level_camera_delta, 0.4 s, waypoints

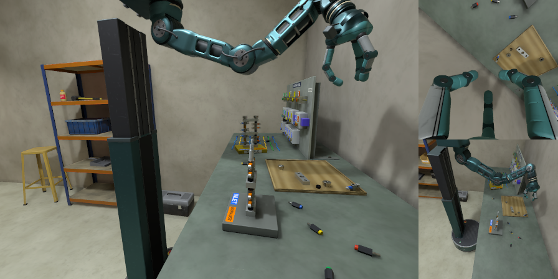R 387 -42 552, 25 97 1, -7 1 100, 45, tips 0 -31 152, 27 16 153, -27 15 153. Base. Camera 342, -1 20 98, 100 3 0

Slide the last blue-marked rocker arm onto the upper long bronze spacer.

R500598500500500500501t500499501i500500500m500500500 B500500500
